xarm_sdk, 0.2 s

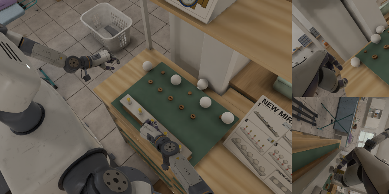R 365 1 72, 67 54 -51, -61 79 3, 3, tips 15 33 125, 16 60 126, 7 44 66, -10 42 58, -21 41 53. L 438 351 136, 46 -10 -88, -87 18 -47, 14, tips 15 -27 124, 15 -68 125, 6 -44 74, -10 -40 66, -21 -39 59. Base. Camera 135 -373 1022, 27 45 -85, 74 -67 -12
right.set_servo_cartesian([364.7, 1.4, 72.3, 176.2, 59.5, -145.5])
right.set_gripper_position(29)
right.move_thumb(15.3, 33.3, 125.0)
right.move_index(15.8, 59.5, 125.8)
right.move_middle(6.7, 43.8, 65.6)
right.move_ring(-10.1, 41.9, 58.3)
right.move_little(-21.4, 40.8, 52.9)
left.set_servo_cartesian([437.6, 351.0, 135.6, -152.1, -0.1, -101.5])
left.set_gripper_position(120)
left.move_thumb(15.3, -27.1, 124.4)
left.move_index(15.4, -67.5, 125.2)
left.move_middle(6.2, -43.8, 73.6)
left.move_ring(-9.8, -40.1, 65.6)
left.move_little(-21.4, -38.7, 59.5)
base.move(0.0, 0.0, 0.0)

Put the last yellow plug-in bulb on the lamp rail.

right.set_servo_cartesian([365.8, 2.6, 71.3, 176.2, 59.4, -145.5])
right.set_gripper_position(69)
right.move_thumb(15.8, 29.3, 125.0)
right.move_index(15.8, 63.5, 125.7)
right.move_middle(6.6, 43.9, 65.1)
right.move_ring(-10.2, 41.9, 58.3)
right.move_little(-21.0, 40.8, 53.0)
left.set_servo_cartesian([437.7, 351.3, 135.6, -152.1, -0.1, -101.5])
left.set_gripper_position(122)
left.move_thumb(15.4, -27.2, 124.4)
left.move_index(15.4, -67.2, 125.2)
left.move_middle(6.2, -44.0, 73.9)
left.move_ring(-9.8, -40.8, 64.9)
left.move_little(-21.0, -38.7, 59.0)
base.move(0.0, 0.1, 0.0)
